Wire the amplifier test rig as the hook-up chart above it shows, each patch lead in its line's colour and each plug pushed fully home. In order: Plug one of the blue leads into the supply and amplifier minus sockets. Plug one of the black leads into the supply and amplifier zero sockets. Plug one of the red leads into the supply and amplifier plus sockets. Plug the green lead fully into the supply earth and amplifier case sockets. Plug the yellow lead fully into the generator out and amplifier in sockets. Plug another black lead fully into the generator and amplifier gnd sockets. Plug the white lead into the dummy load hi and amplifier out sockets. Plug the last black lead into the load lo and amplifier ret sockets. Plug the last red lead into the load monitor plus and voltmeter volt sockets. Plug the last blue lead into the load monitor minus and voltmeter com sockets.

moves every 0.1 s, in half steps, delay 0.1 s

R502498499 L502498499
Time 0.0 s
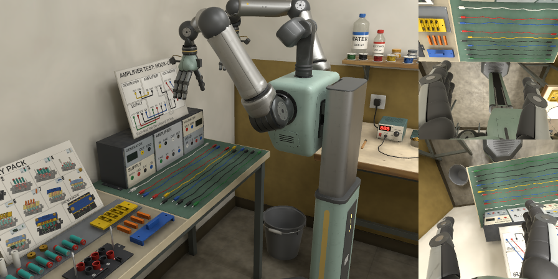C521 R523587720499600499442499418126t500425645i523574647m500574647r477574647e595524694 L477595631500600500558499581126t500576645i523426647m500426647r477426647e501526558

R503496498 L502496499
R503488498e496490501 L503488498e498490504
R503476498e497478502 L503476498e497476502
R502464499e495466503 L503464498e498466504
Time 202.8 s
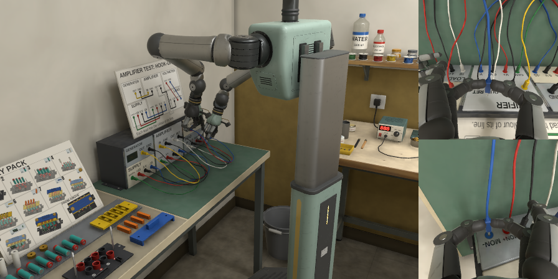C521 R491693751467594489455474414006t500487628i523577645m500510631r477588641e575582745 L469660694480597513442499418005t500512628i523421645m500490631r477416643e449551633

R487506502
R489506504
R489506504
R489504504
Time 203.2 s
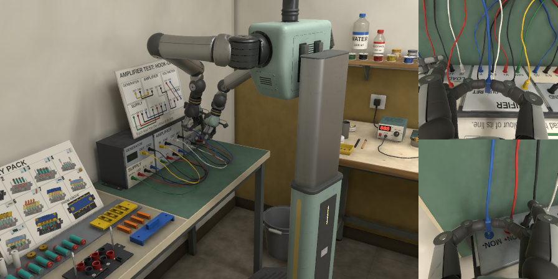C521 R487695752467594489454474415006t500487628i523577645m500510631r477588641e572584742 L469660694480597513442499418005t500512628i523421645m500490631r477416643e449551633

R489500504
R493496505
R492494506t500510494i500501500m500484490
R488494508t500512492m500481487
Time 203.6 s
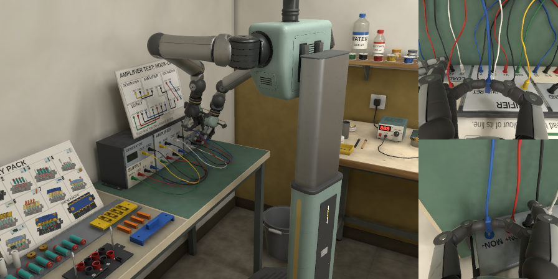C521 R486696753467594489454474415006t500487628i523577645m500510631r477588641e569584740 L469660694480597513442499418005t500512628i523421645m500490631r477416643e449551633

Rt500513491m500478485
Rt500515489m500476482
Rt500516488m500473479
Rt500517487m500472478
R495496503t500513491m500478485
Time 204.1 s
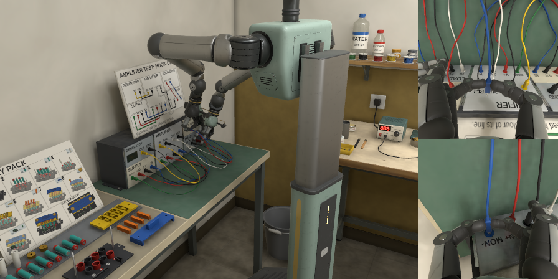C521 R485696753467594489454474415005t500488628i523578645m500511631r477588641e568585740 L469660694480597513442499418005t500512628i523421645m500490631r477416643e449551633

Rt500505498m500491496
Rt500499500m500499500
Rm500501500
Rt500499500
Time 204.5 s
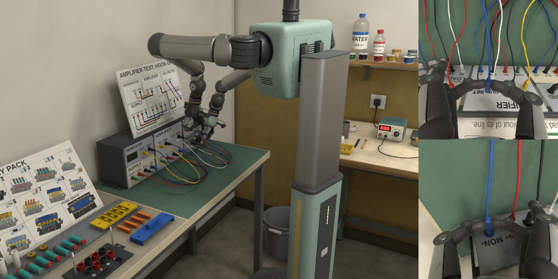C521 R485695753467594489454474415008t500487628i523578645m500512631r477588641e568585739 L469660694480597513442499418005t500512628i523421645m500490631r477416643e449551633

R501498498t500499500
Rt500497500m500501500
R504496498
R505496497501502498500m500501499
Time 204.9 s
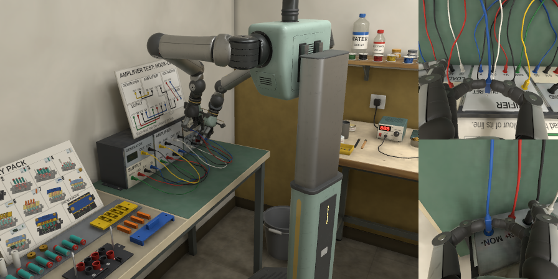C521 R485695753467594489455474415011t500485628i523578645m500513631r477589640e568584740 L469660694480597513442499418005t500512628i523421645m500490631r477416643e449551633

R512496492501506498500t500500499
R517496486500510500500t500501500
R520496483500508500500i500507497m500501500r500504497e516494512
R517496483t500501501i500524484m500499500r500514489
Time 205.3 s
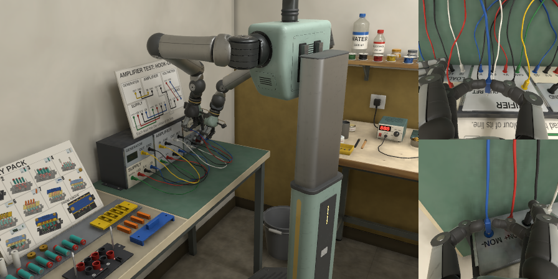C521 R487695751467594491450475417012t500484628i523579645m500514630r477589640e572583743 L469660694480597513442499418005t500512628i523421645m500490631r477416643e449551633

R509496489t500504501m500495500
R507498495t500504501
R503498497t500504501m500495500
R500498500t500504500i500503498m500495500
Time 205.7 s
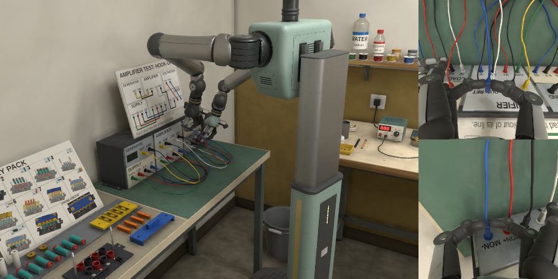C521 R488695750467594491450475417004t500488629i523601630m500509630r477602630e573583743 L469660694480597513442499418005t500512628i523421645m500490631r477416643e449551633

R498498499t500504500m500495500 Li500501500m500528478
R497498500t500504500m500495500
R493496502t500504500m500495500
R488494505t500504500m500495500
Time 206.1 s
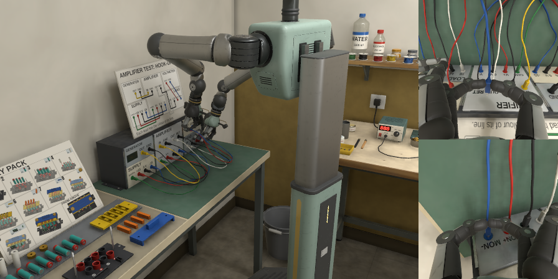C521 R488695750467594491450475417000t500491630i523603629m500506632r477602629e572583743 L469660694480597513442499418005t500512628i523422645m500489631r477416643e449551633

R482492508t500500499m500498499
R477492512t500504498i500499501m500493496r500499501
R473490513t500507496i500496504m500489493r500496503
R475490513t500509495i500492506m500487491r500493506
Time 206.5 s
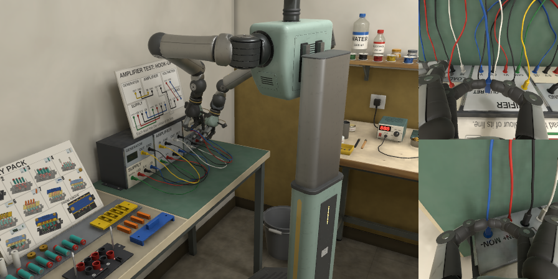C521 R487695752468594491450475417000t500491629i523601631m500505632r477600632e570583741 L469660694480597513442499418005t500512628i523422645m500489631r477416643e449551634

R475490510t500508495i500492506r500493505
Ri500494505r500494505
Ri500493505r500494505
Rr500493504
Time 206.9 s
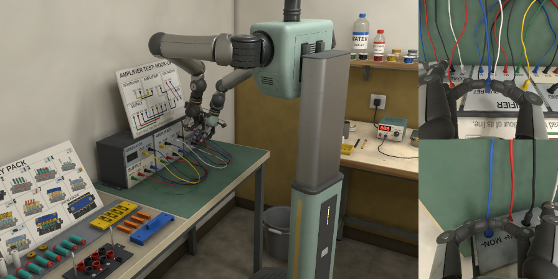C521 R487695752468594491450475417000t500491629i523594637m500505631r477594637e569584740 L469659694480597513442499418005t500512628i523422645m500489631r477416643e449551634

R477486509r500494504
R483470504502502504500t500504497i500501499m500493494r500500499
R493448499503506503500t500498499i500509494m500502498r500509493
R508418491503516500500t500494500i500512491m500509499r500512491
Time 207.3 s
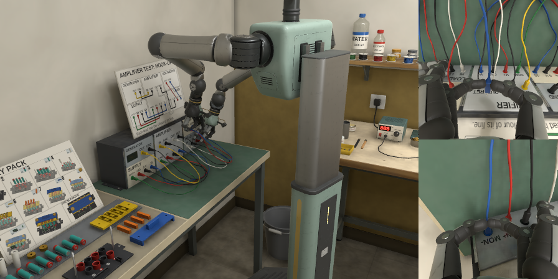C521 R486690752467594492448475418000t500490629i523592638m500503629r477591638e572581743 L469660695480597513442499418005t500512628i523422645m500489631r477416643e449551634

R534404476504524495500t500493501i500510492m500512502r500511492e548440545
R550392470505528494500r500508494e551436542
R560388470505532494500t500497500i500504496e548438534 L507496498
R576398473504534493500 L512496516
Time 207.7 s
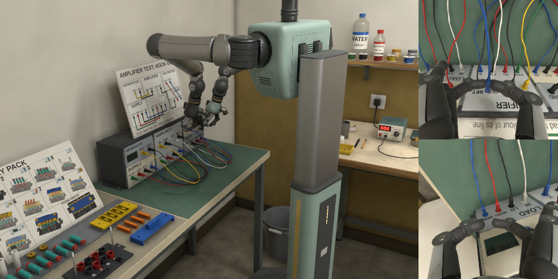C521 R494668747469595502431480430013t500484629i523599633m500515631r477603629e584567753 L469660694480597513443499418005t500512628i523422645m500489631r477416643e448551633

R593418478505534491500 L518500537
R610448487505534491500 L528500562
R622476494505534491500 L537502577t500483488i500501501m500526481
R621504501504532493500 L543500585t500487490i500504502m500522485r500497498
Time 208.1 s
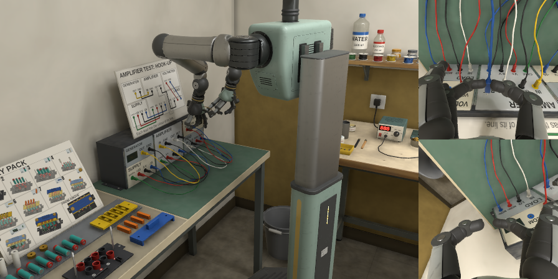C521 R517656744476596513415486449014t500484629i523599633m500515631r477603629e599560758 L474660707480597513442499418005t500512628i523422645m500489631r477416643e455553644

R610526508504530493500e559508506 L544500586t500490493i500506502m500517490r500498499
R580542511504524493500e537516503 L540504585t500492494i500503501m500514492r500497498
R552550513504520495500e515522497 L533510581i500500499
R526548512503512497500 L510528562i500497499r500496498
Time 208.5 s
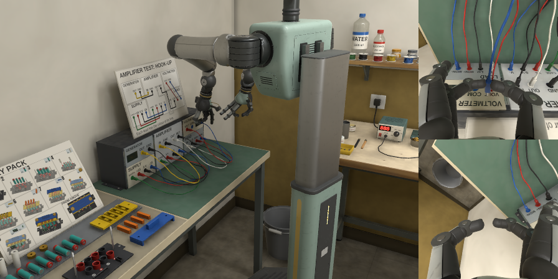C521 R537665748484597520406491468014t500484629i523598633m500515631r477603629e609563759 L483662728480597512442499418005t500513628i523426646m500490631r477416643e468557659

R511534509 L490542542
R504518501 L482540521t500490493i500498499m500515491
L485528508t500489492m500518489
L490514499t500489493r500501500
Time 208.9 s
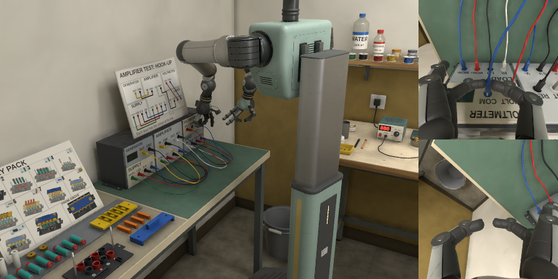C521 R537669749484597520406491468014t500484629i523598633m500515631r477603629e610566759 L480670733480597512443499418005t500513628i523424645m500490631r477412641e474563663

Lt500491494m500514492
Lr500502501
Lr500504502
R498498499 Lr500504502
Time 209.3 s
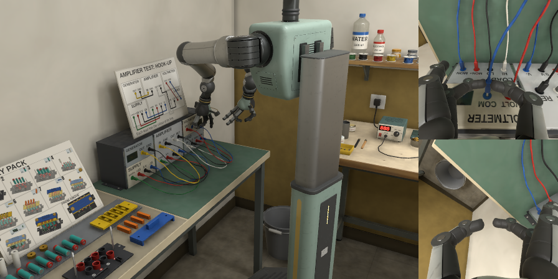C521 R538669749484597520406491468014t500484629i523598633m500515631r477603629e610566759 L479670733480597513442499418005t500513628i523423645m500490631r477415642e474564663

hold
Li500499500r500503501
R498496496 L500496494
Lr500503501
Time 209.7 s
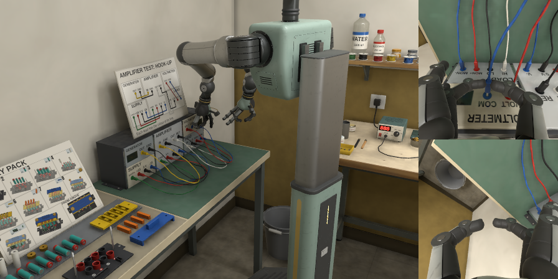C521 R537669749484597520406491468014t500484629i523598633m500515631r477603629e610566759 L479670733480597513442499418005t500513628i523422645m500490631r477419644e473564663

R498498496 Lr500503501
hold
hold
L499502502502496501500
L496506505502494501500
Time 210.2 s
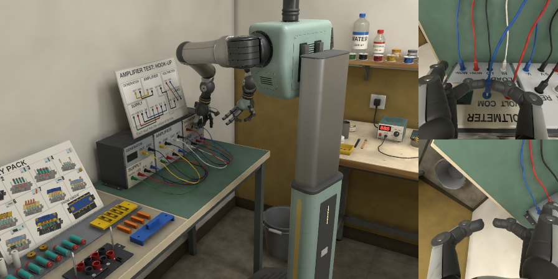C521 R537669749484597520406491468014t500484629i523598633m500515631r477603629e610566759 L479670733480597513443499418005t500513628i523422645m500490631r477422645e474564663

L495506503
L494504500500498500500
L492504501
L490504502
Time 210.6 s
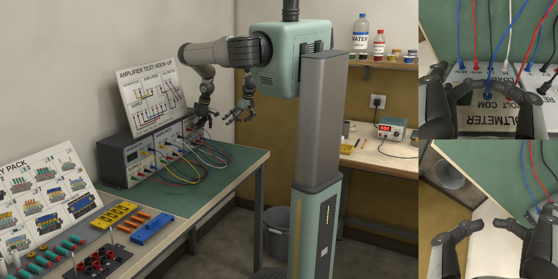C521 R537669749484597520406491468014t500484629i523598633m500515631r477603629e610566759 L478672734479597512445499416005t500513628i523422645m500490631r477422645e475565664

L490500502
L490496502
L492494503
L489496504t500490493m500517490
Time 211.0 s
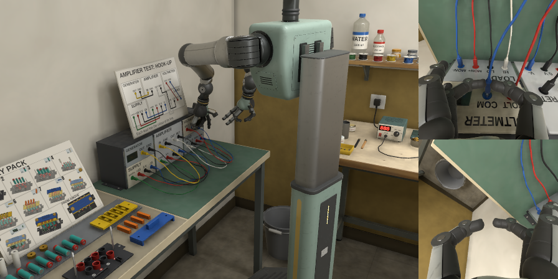C521 R537669749484597520406491468014t500484629i523598633m500515631r477603629e610566759 L476672735479597512445499417005t500513628i523422645m500489631r477422645e476566664

Lt500488492m500520488
Lt500486490m500522485
Lt500485489m500525483
Lt500483488m500527480
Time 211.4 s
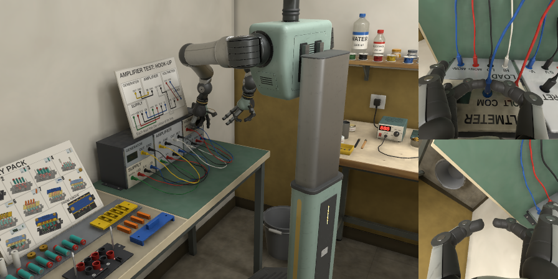C521 R537669749484597520406491468014t500484629i523598633m500515631r477603629e610566759 L475672736479597513445499417005t500512628i523422645m500490631r477422645e476566664

hold
Lt500491495m500515492
L496498499t500500499m500501500
Lt500501500m500499500
L497498497t500501500
Lt500501500
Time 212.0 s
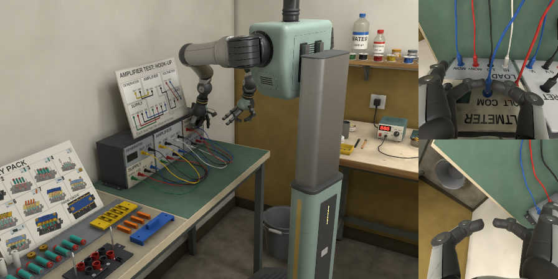C521 R537669749484597520406491468014t500484629i523598633m500515631r477603629e610566759 L475672736479597513445499417008t500514628i523422645m500488631r477422645e476566664

L500498497t500502500m500499500
Lt500503500m500498500
L501498496t500503500m500498499
L505496494500496500500t500503500
L512494489500492500500
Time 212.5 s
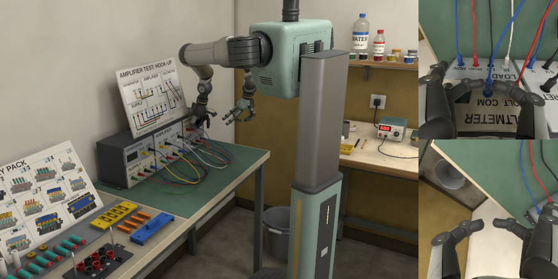C521 R537669749484597520406491468014t500484629i523598633m500515631r477603629e610566759 L476672736479597512446499416012t500516628i523422645m500486631r477422645e476566664

L516496488m500501500e506496505
L516498488500496500500t500500501i500484491m500501500r500484491
L515498489t500496501i500475484m500504500r500475484
L508498491t500495501m500505500
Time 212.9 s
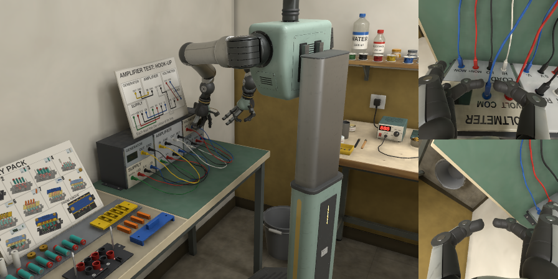C521 R537669749484597520406491468014t500484629i523598633m500515631r477603629e610566759 L479671734478597511449499414012t500517628i523410639m500487631r477410639e476565664

Lm500505500
Lt500496500m500505500
L498498499t500496500m500505500
L497498500t500496500m500505500
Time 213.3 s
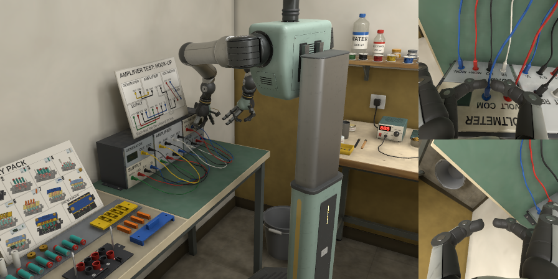C521 R537669749484597520406491468014t500484629i523598633m500515631r477603629e610566759 L479671734478597511449499414000t500511629i523398629m500494631r477398629e476565664

L493498502t500496500m500503500
L489496504t500496500m500504500
L485494505t500495500m500505500
L482494508t500495499
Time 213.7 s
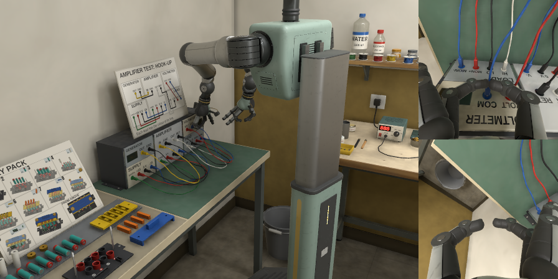C521 R537669749484597520406491468014t500484629i523598633m500515631r477603629e610566759 L478671735479597511449498414000t500509630i523397629m500495632r477398629e476565665

L478494510t500497498m500505497
L472494510t500494496i500503503m500509494r500504504
L478496507t500491494i500506505m500513491r500506505
Lt500491494m500514491
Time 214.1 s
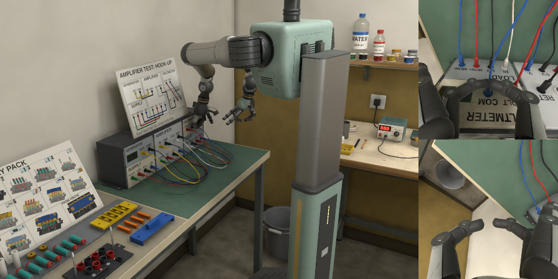C521 R537669749484597520406491468014t500484629i523598633m500515631r477603629e610566758 L477671736479597511448498414000t500509630i523400631m500495632r477400631e477565665

Li500506505r500506505
Li500506505r500506505
Li500506505r500506505
L487490502t500494495i500503502m500509493r500503502
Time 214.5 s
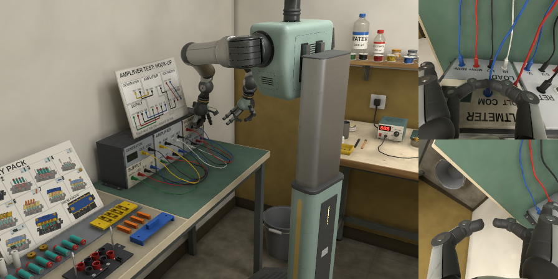C521 R537669749484597520406491468014t500484629i523598633m500515631r477603629e609566758 L477671736479597511448498414000t500509630i523407638m500495632r477408638e477565665

L504484493t500505499i500497497m500495497r500496497
L526476473t500517499i500491492m500481499r500491493
L553470451t500521501m500476500r500490492
L563466433i500492494r500493494e475476483
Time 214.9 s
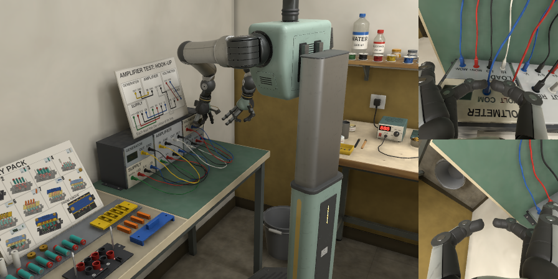C521 R536669749484597520406491468014t500484629i523598633m500515631r477603629e609566759 L482667731478597511449499414020t500520630i523402632m500482631r477402633e473562663

L566464425r500496496e475474481
L558466421501500498500r500497497e476478482
L551468420t500502500r500496496e478474483
L541474425t500501500r500496496e490466494
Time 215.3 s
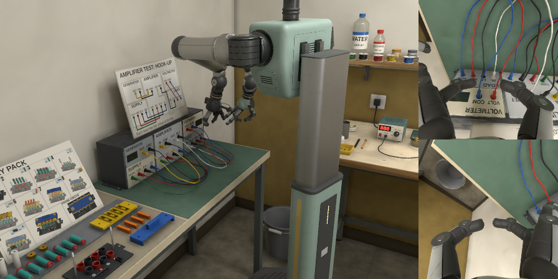C521 R537669749484597520406491468014t500484629i523598633m500515631r477603629e610566759 L496660714478597513449500414040t500530630i523397629m500472631r477401632e467556658

L535474435t500500499e498462499
L529480448e502472501
L521484460e506470502
L514490475e509472505
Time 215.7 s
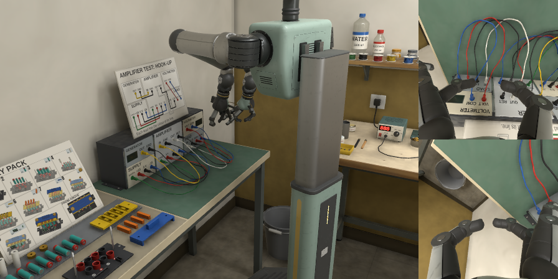C521 R537669749484597520406491468014t500484629i523598633m500515631r477603629e610566759 L503655703478597512449499414040t500530629i523397629m500472631r477401632e468548658

L506496487e503490503
hold
hold
hold
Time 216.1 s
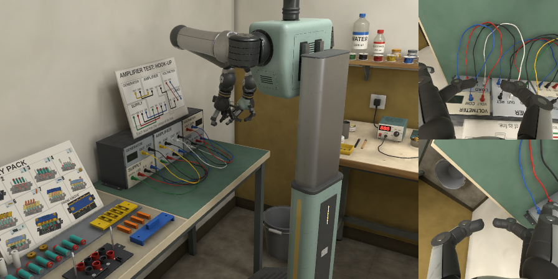C521 R537669749484597520406491468014t500484629i523598633m500515631r477603629e610566758 L503655702478597512449499414040t500530629i523397629m500472631r477401632e468547659

hold
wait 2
L501498498
hold
hold
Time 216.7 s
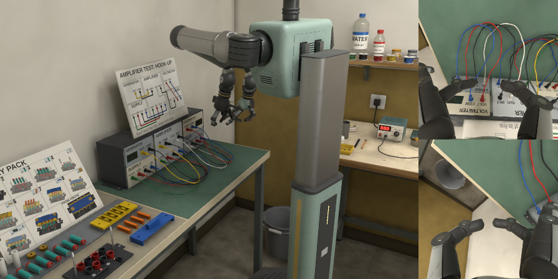C521 R537669749484597520406491468014t500484629i523598633m500515631r477603629e610566758 L503655702478597512449499414040t500530629i523397629m500472631r477401632e468547659

hold
hold
hold
hold
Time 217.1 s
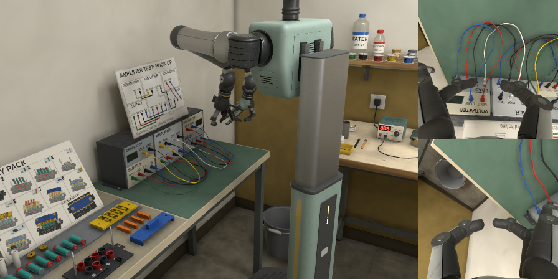C521 R537669749484597520406491468014t500484629i523598633m500515631r477603629e610566758 L503655702479597512449499414040t500530629i523397629m500472631r477401632e468547659

hold
hold
hold
hold
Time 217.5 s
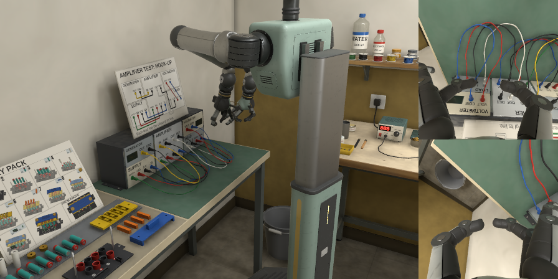C521 R537669749484597520406491468014t500484629i523598633m500515631r477603629e610566758 L503655702479597512449499414040t500530629i523397629m500472631r477401632e468547659

done
